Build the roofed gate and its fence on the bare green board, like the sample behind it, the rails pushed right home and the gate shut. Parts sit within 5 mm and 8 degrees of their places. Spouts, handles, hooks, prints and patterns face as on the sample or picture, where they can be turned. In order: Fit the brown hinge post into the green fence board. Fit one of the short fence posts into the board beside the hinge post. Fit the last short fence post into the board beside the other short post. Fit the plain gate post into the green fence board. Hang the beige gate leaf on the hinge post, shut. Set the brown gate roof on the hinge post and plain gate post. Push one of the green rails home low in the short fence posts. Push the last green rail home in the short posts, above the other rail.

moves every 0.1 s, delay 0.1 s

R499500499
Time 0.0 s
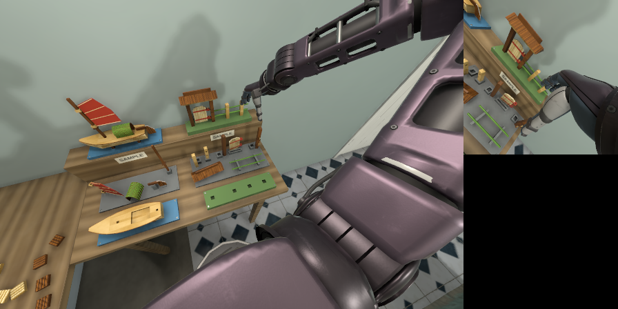C554 R518584357500600500449500586081t513490603i518589604m503590605r489590602l476588586e573503302

B499501496
B497504485
B494507471
B491511457
B488514445
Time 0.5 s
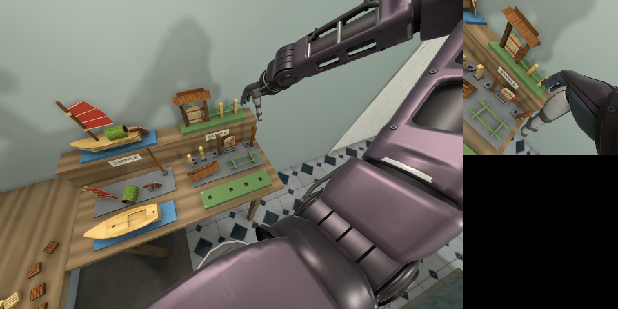C555 R517584357500600500449500586081t513490603i518589604m503590605r489590602l476588586e573503301

B486517436
B486518431
B485519427
B485519427
B485519430
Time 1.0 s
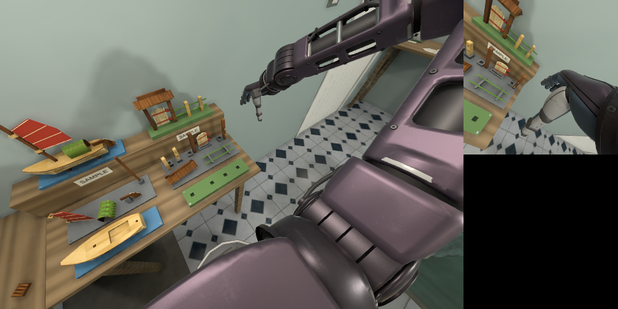C555 R517584357500600500449500586081t513490603i518589604m503590605r489590602l476588586e572503302

B487517437
B489514446
B491511458
B494507471
B497503486
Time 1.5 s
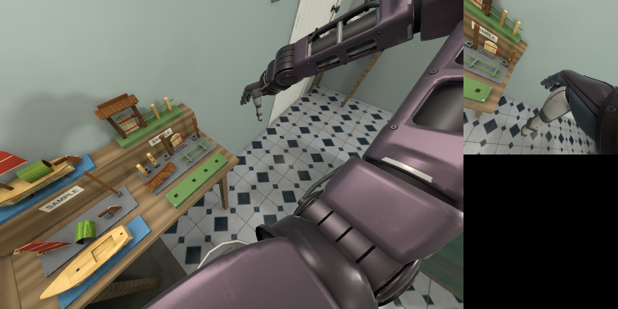C554 R518584357500600500449500586081t513490603i518589604m503590605r489590602l476588586e573503302

hold
hold
hold
hold
hold
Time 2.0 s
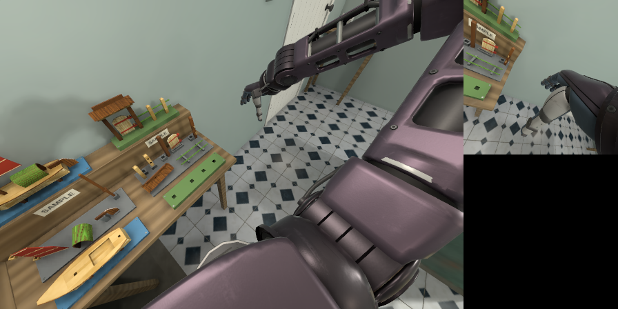C555 R518584357500600500449500586081t513490603i518589604m503590605r489590602l476588586e573503302

hold
hold
R499501499
R499505499e501505500
R499511499e500512500
R499519499e501519500
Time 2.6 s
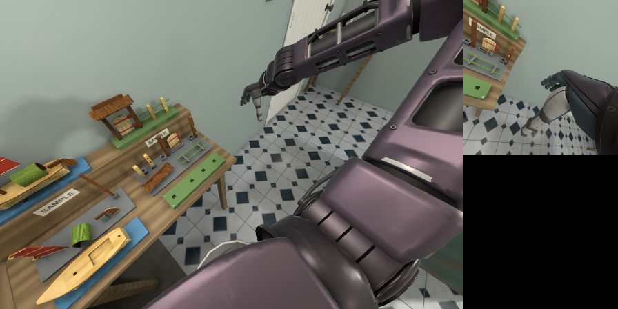C554 R518585357500600500449500586081t513490603i518589604m503590605r489590602l476588586e573503302

R499525499e502525502
R499526499e502526503
R499523500e501523501
R499521499e500522500
R499521499e501522500
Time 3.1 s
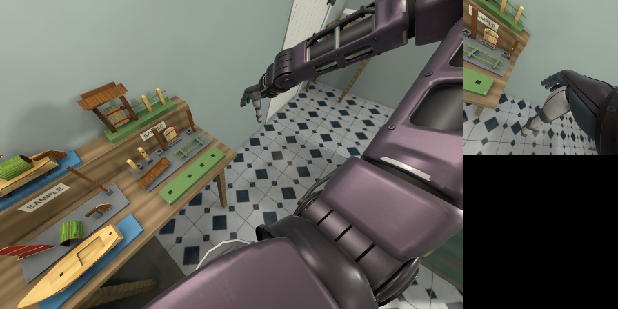C554 R518586357500600500449500586081t513490603i518589604m503590605r489590602l476588586e573504303

R499520499e501521500
R499519499e500520499
R499519499e500520499
R499520499e500521499
R499519499e500520499
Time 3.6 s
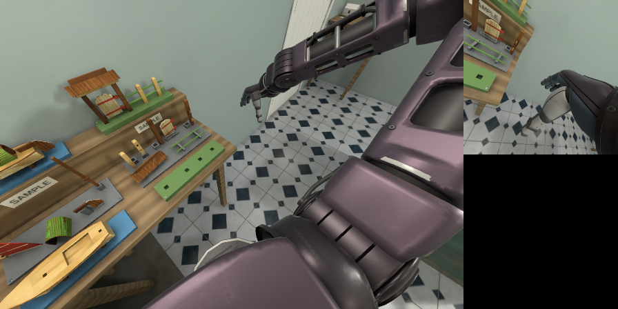C554 R518586357500600500449500586081t513490603i518589604m503590605r489590602l476588586e573504303

R499515499e499516497
R500508499e499509497
Re500503498
R499499500
hold
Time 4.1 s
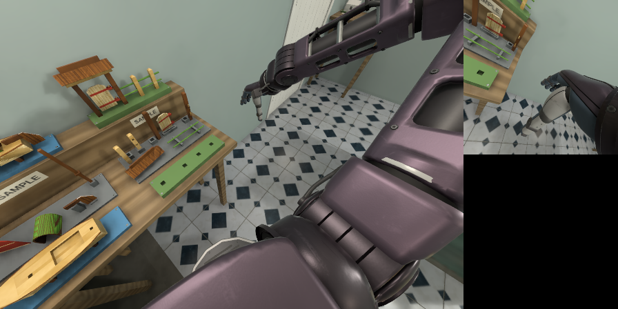C554 R518584357500600500449500586081t513490603i518589604m503590605r489590602l476588586e573503302

hold
hold
R501500499
R504498502501501501500
R509496506502503502500e510506496
R515493510502506502500e516509494
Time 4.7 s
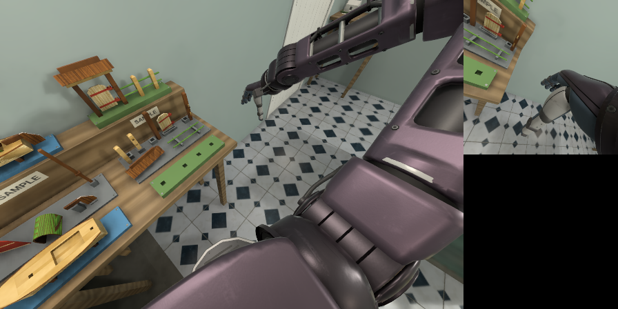C554 R520583358499600501451498587081t513490603i518589604m503590605r489590602l476588586e575503301

R521492512503508503500e521512492
R525492515503509504500e525516490
R530494516503510505500e528522490
R532497516502511507500e530528489
R532500516502512508500e529533490
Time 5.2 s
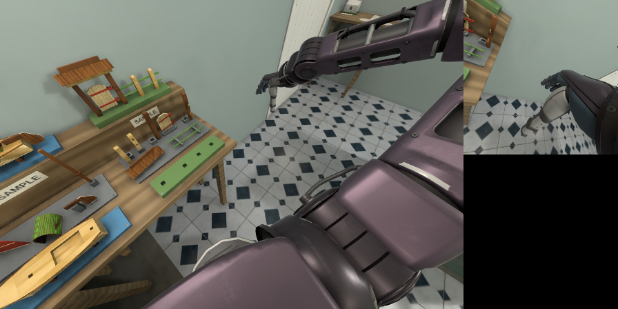C554 R533580367490599507467491594081t513490603i518589604m503590605r489590602l476588586e588513296

R529506515500511508500e527540493
R524512513498509508500e523547498
R515519513497507509500e518551502
R503523513496505509500e510552508
R489525513495502509500e501551515
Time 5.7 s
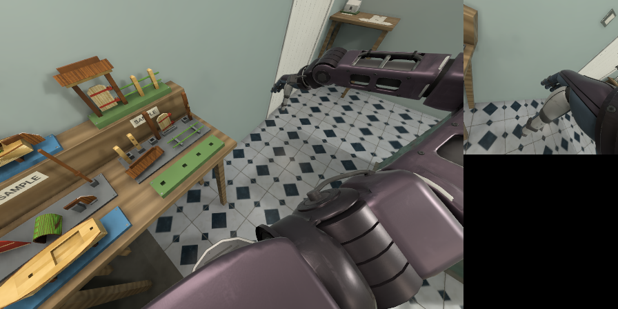C554 R543587374475597505483490598081t513490603i518589604m503590605r489590602l476588586e598537295

R475524512494498509500e492549521
R462522512494495507500e484548527
R451516512495491505500e475540532
R440508510496488504500e466529536
R432499508498485502500e460521537
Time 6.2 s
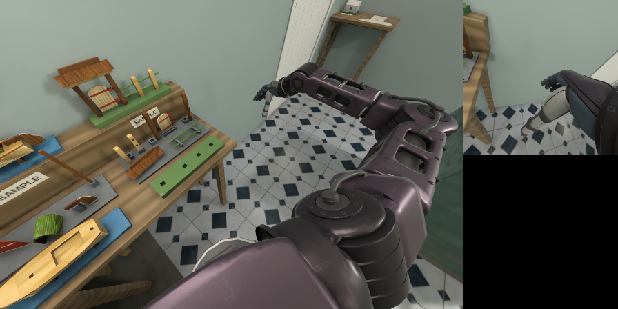C555 R522597380464593491473498596081t513490603i518589604m503590605r489590602l476588586e588559309

R430492505500484498500e456510536
R430485502502483496500e452501535
R433479499503482494500e452490531
R439474496505483492500e453484526
R446470495507485491500e457478520
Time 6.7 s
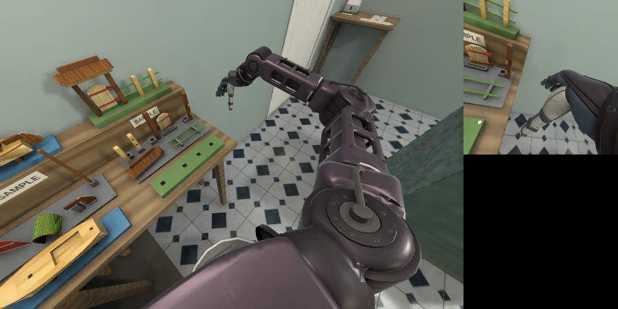C555 R488589381476596484445500583081t513490603i518589604m503590605r489590602l476588586e564558327

R452469493508486491500e460474516
R459469493508488491500e463474511
R468471493508490491500e469475507
R474474493508492492500e474477504
R480478494507494493500e480479501
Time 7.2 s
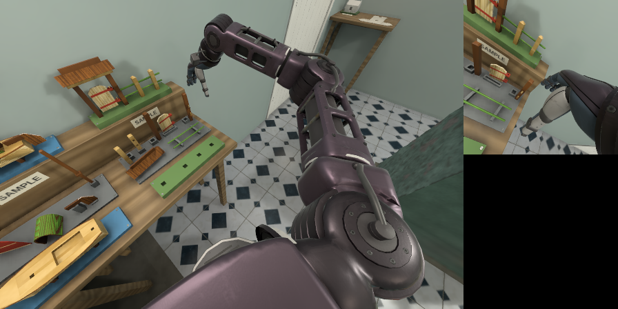C554 R469575378494600495428500570081t513490603i518589604m503590605r489590602l476588586e545546332

R486482495505496495500
R491487496503497497500
hold
R498498499
R499499499501500500500
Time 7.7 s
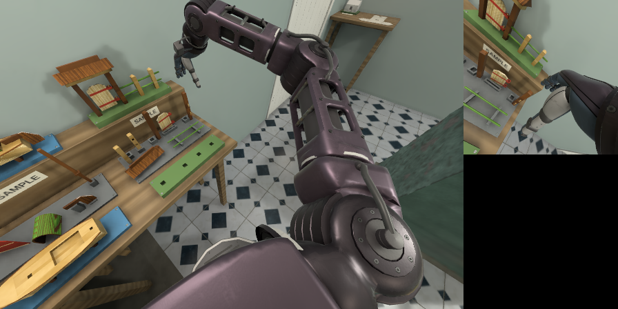C555 R465569377500600499425500566081t513490603i518589604m503590605r489590602l476588586e540540332

hold
hold
hold
Ri499500500m500490501r500495501l500499500
R500500499i497500500m500463490r500472498l501485506
Ri496500500m501451469r501448478l504459500
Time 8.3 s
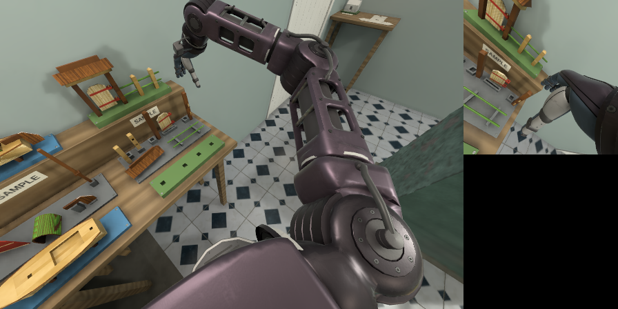C555 R465569377500600500425500566079t513490603i517589604m503574605r489580603l477584588e540540332

Ri496500500m502463462r502454460l506448479
Rm501484471r501475459l504464462
Rr501494475l501487466
Rm500498494r500499493l500500484
Rm500500496r500500498l500500495
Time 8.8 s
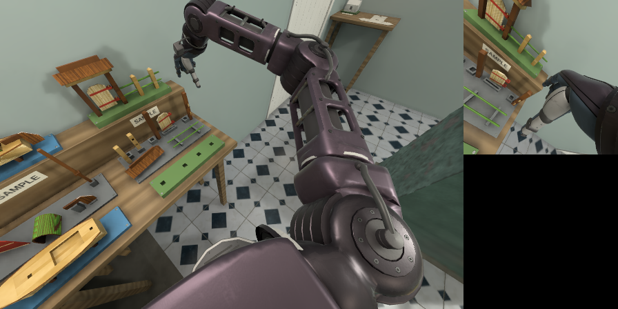C555 R465569378500600500425500566061t513489603i513589604m505537565r491533558l482533553e540540332

R499500499500501500500t500510501i500485501r500500498l501500497
R496503501500502500500t500512501i500484501
R491509506500504500500t500514501i500486501
R484516512500507500500t500512500i500488500
R480521514501508500500t500512500i500487500
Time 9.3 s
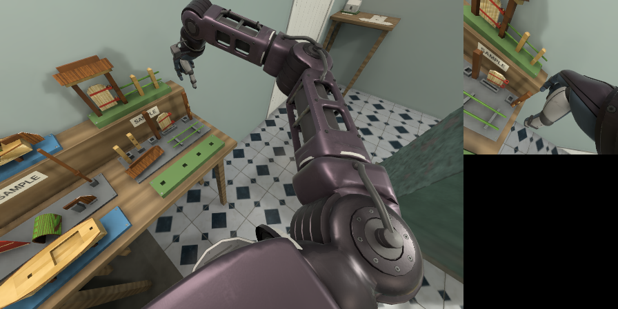C555 R461573381500600500429500571036t513505605i513570606m505537562r491533556l482533550e536542333

R481522513501508500500t500512500i500489500
R487518509501506500500t500510500i500495500
R494512504t500509500i500495500
R498506500t500500499i500495499
Rt501513497i502481495m500500499r500501498l500500499
